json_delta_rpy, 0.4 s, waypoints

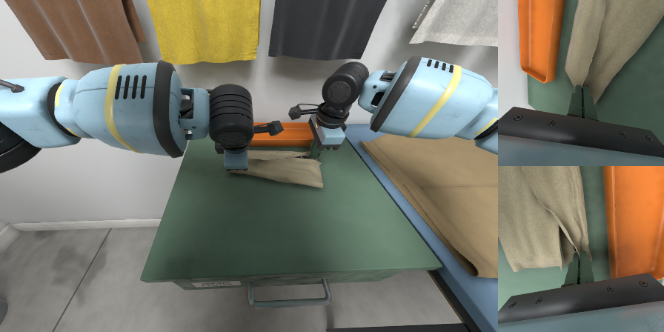R 625 -195 820, 14 0 -99, 99 3 14, 2. L 585 27 840, 50 0 -86, -86 -2 -50, 2. Base. Head 0 45. Camera 243 0 1149, 71 0 -71, 0 -100 0

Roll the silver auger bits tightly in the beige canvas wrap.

{"right": {"position": {"x": -2.0, "y": 0.0, "z": 16.0}, "rotation": {"roll": 0.0, "pitch": 0.1, "yaw": 0.0}, "grip": 0.01}, "left": {"position": {"x": 4.0, "y": 0.0, "z": 12.0}, "rotation": {"roll": 0.0, "pitch": 0.0, "yaw": -0.3}, "grip": 0.00}, "base": {"forward": 0.0, "left": -0.1, "turn_left": 0.0}, "head": {"pan": -0.1, "tilt": -0.2}}
